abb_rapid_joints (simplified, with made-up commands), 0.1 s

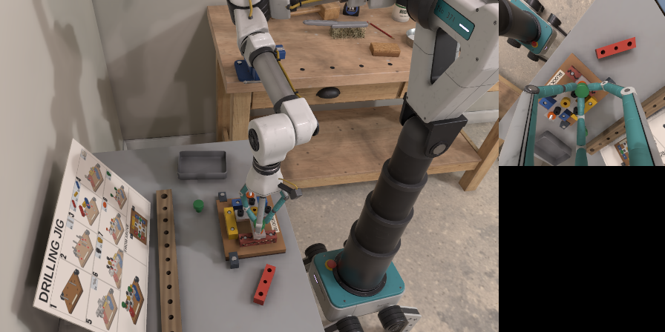R joints 80 18 -110 113 71 -73 90, 433 53 101, 0 0 -100, 99 16 0, 22, tips 0 -17 197, 14 11 199, -16 7 198. Torso joints 496. Camera 660 639 944, -21 -67 -72, -97 25 5
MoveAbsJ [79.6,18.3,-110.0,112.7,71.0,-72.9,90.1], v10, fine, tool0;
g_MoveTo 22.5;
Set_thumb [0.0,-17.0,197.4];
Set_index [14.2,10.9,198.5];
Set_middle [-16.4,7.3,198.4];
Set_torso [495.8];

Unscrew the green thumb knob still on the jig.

MoveAbsJ [82.8,17.2,-113.2,112.5,73.0,-69.6,54.9], v150, fine, tool0;
g_MoveTo 22.3;
Set_thumb [0.0,7.9,188.4];
Set_index [-18.8,-13.1,180.5];
Set_middle [20.6,-9.7,180.4];
